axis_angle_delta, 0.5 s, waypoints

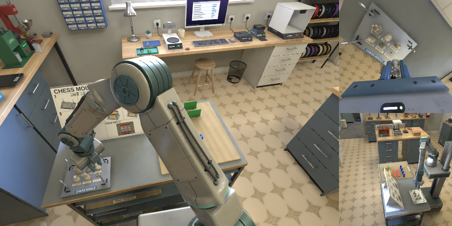R 382 393 96, 0 -1 -100, 74 -67 0, 23. Base. Camera 4 139 746, 70 -10 -71, -15 -99 0

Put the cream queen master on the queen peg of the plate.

position: -0.5 1.9 -4.9; rotation: 0.92 -0.27 0.28 0.4; gripper: 0.0
